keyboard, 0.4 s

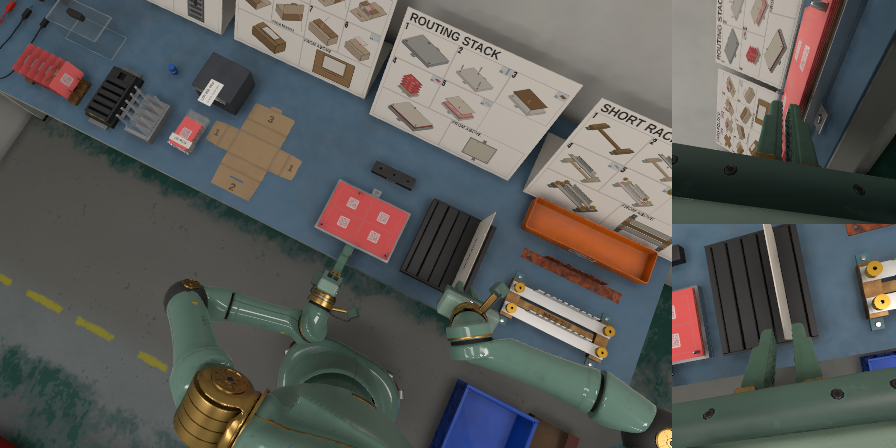R 287 940 47, 23 85 47, 90 0 -45, 17. L 33 1058 149, 45 5 89, -2 100 -5, 6. Base. Camera 1101, 0 98 20, 100 0 0

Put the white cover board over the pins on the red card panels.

R> d8 f27 w14 L> z2
